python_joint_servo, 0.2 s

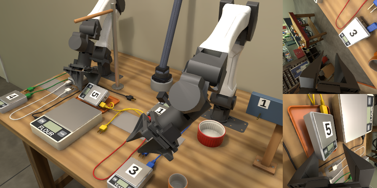R joints 17 -42 157 34 90 105, 266 -193 52, 50 15 -85, 86 -1 51, 75. L joints -5 9 101 30 59 37, 486 225 160, 60 -46 -65, -24 67 -70, 37. Camera 818 483 576, -68 -49 -55, -59 81 0
right.servo_j([0.293, -0.738, 2.736, 0.591, 1.570, 1.830])
right.gripper.move(0.075)
left.servo_j([-0.082, 0.153, 1.759, 0.525, 1.033, 0.640])
left.gripper.move(0.037)

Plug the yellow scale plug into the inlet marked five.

right.servo_j([0.293, -0.726, 2.744, 0.603, 1.568, 1.832])
